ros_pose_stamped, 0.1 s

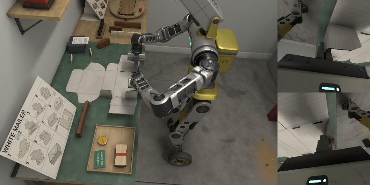R 404 -63 57, 1 34 -94, -100 0 -1, 0. L 379 88 51, 0 -46 -89, 100 -1 0, 3. Base. Camera 352 977 1082, 1 -64 -77, -100 -6 4
right_pose: {position: {x: 0.4041, y: -0.0627, z: 0.0565}, orientation: {x: -0.696, y: 0.697, z: 0.117, w: 0.127}}
right_gripper: {position: 0.0000}
left_pose: {position: {x: 0.3787, y: 0.0884, z: 0.0509}, orientation: {x: 0.690, y: 0.685, z: -0.166, w: 0.167}}
left_gripper: {position: 0.0026}
base: {forward: 0.0000, left: 0.0000, turn_left: 0.000}

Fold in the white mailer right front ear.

right_pose: {position: {x: 0.3951, y: -0.0548, z: 0.0565}, orientation: {x: -0.696, y: 0.697, z: 0.119, w: 0.128}}
left_pose: {position: {x: 0.3792, y: 0.0877, z: 0.0508}, orientation: {x: 0.689, y: 0.686, z: -0.168, w: 0.165}}
left_gripper: {position: 0.0003}
base: {forward: -0.0001, left: 0.0000, turn_left: 0.000}
